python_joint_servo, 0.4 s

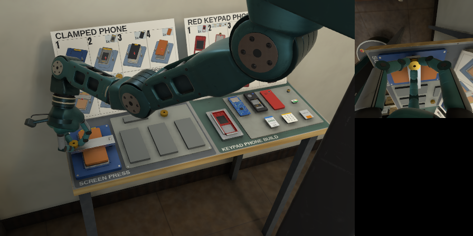R joints -11 41 46 31 -100 70, 553 137 44, 5 -10 -99, 55 -83 11, 22, tips 0 -18 151, 17 10 152, -17 10 152. Torso joints 762. Base. Camera -152 439 818, 51 -54 -67, -68 -73 7
arm.servo_j([-0.199, 0.719, 0.800, 0.545, -1.749, 1.220])
arm.gripper.move(0.022)
arm.move_thumb(0.000, -0.018, 0.151)
arm.move_index(0.017, 0.010, 0.152)
arm.move_middle(-0.017, 0.010, 0.152)
torso.move(0.762)
base.move(0.000, 0.000, 0.000)

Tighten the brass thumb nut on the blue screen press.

arm.servo_j([-0.207, 0.527, 1.157, 0.496, -1.333, 2.150])
arm.gripper.move(0.007)
arm.move_thumb(0.000, -0.011, 0.148)
arm.move_index(0.004, 0.004, 0.146)
arm.move_middle(-0.003, 0.001, 0.145)
